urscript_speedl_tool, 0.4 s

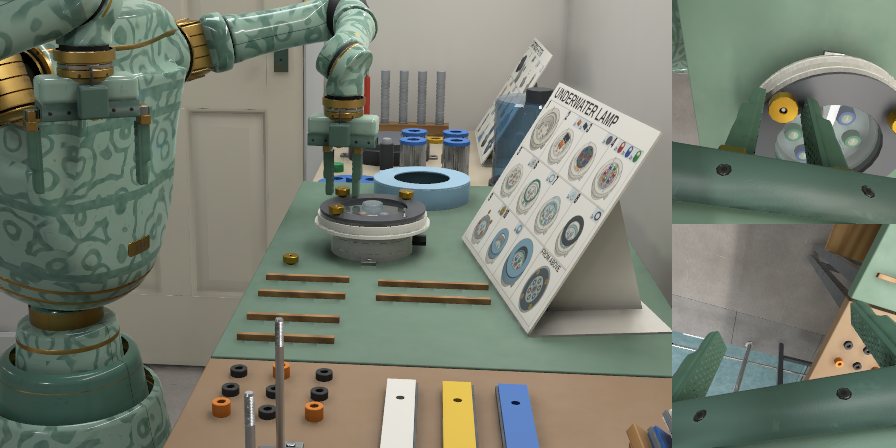R -287 282 1159, -1 100 0, 91 1 41, 110. L 13 411 1628, 0 100 0, 98 0 -19, 33. Base. Camera 1319, 0 28 96, 100 0 0

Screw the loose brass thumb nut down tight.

speedl(in_tool([0.000, 0.000, 0.000, 0.00, 0.00, 0.00]), a=5) # right
rq_move(0) # right
speedl(in_tool([-0.001, -0.002, 0.000, -0.01, 0.00, -2.24]), a=5) # left
rq_move(179) # left
set_base([0.000, 0.000, 0.000])
